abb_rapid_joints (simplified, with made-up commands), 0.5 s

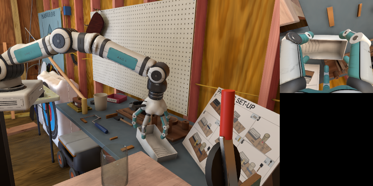R joints 28 63 48 8 76 -80, 689 -296 97, -4 19 -98, 65 75 11, 115, tips 0 -66 146, 62 -20 146, 38 53 146, -38 53 146, -62 -20 146. Torso joints 689. Base. Camera 462 -1102 480, 20 94 -26, 98 -21 2
MoveAbsJ [28.2,62.8,48.1,8.5,76.4,-80.4], v10, fine, tool0;
g_MoveTo 115.3;
Set_thumb [0.0,-65.6,146.4];
Set_index [62.3,-20.2,146.4];
Set_middle [38.3,53.3,146.4];
Set_ring [-38.4,53.3,146.4];
Set_little [-62.3,-20.3,146.4];
Set_torso [689.4];
Set_base [0.0,0.0,0.0];

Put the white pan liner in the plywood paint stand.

MoveAbsJ [28.7,70.2,41.3,7.9,75.1,-79.9], v150, fine, tool0;
g_MoveTo 97.1;
Set_thumb [0.0,-60.8,146.9];
Set_index [54.2,-17.2,146.4];
Set_middle [33.3,46.2,146.4];
Set_ring [-33.3,46.2,146.4];
Set_little [-54.3,-17.2,146.4];
Set_base [0.0,-0.2,0.0];
